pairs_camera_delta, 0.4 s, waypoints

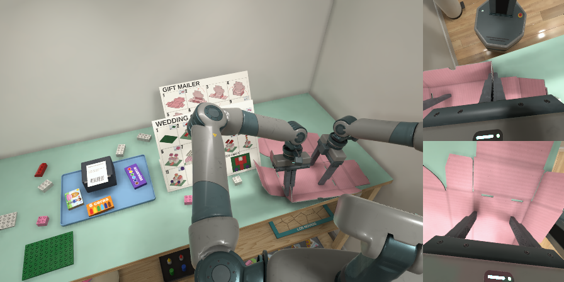R 447 135 1245, -19 73 66, 16 69 -71, 96. L 300 200 1143, 4 88 47, -99 11 -10, 2. Base. Camera 987, -1 -72 -70

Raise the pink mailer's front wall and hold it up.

R: position x=+0 y=+8 z=+7 rotation rx=+0.0 ry=-0.2 rz=+0.3 grip=-1 | L: position x=-1 y=-15 z=+13 rotation rx=-24.8 ry=+2.6 rz=-3.7 grip=-2 | base forward=+0 left=+0 turn_left=+0.0
